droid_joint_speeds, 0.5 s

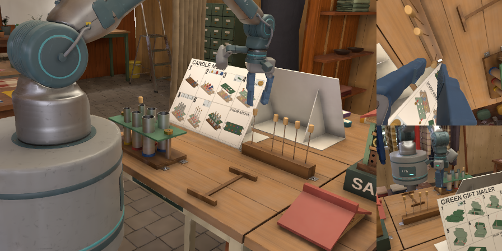R joints -23 53 71 0 56 -52, 659 266 195, -1 0 -100, -96 27 1, 30. Torso joints 283. Base. Camera 60 -791 522, 31 89 -33, 95 -32 3

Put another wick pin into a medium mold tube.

[0.00, 0.08, -0.03, 0.00, -0.04, 0.00, 0.67, 0.000, 0.000, 0.000, 0.000]
